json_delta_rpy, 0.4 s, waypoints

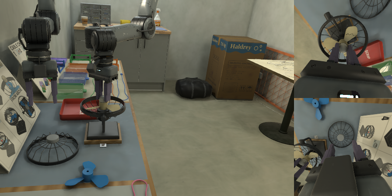R 537 -157 195, 15 4 -99, 27 -96 0, 58. L 421 23 163, 0 0 -100, -55 -83 0, 26. Base. Camera 1273 64 514, -92 13 -38, 11 99 7

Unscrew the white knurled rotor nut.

{"right": {"position": {"x": 0.2, "y": -0.1, "z": 0.0}}, "left": {"rotation": {"roll": 0.0, "pitch": -0.1, "yaw": 16.1}, "grip": 0.39}}
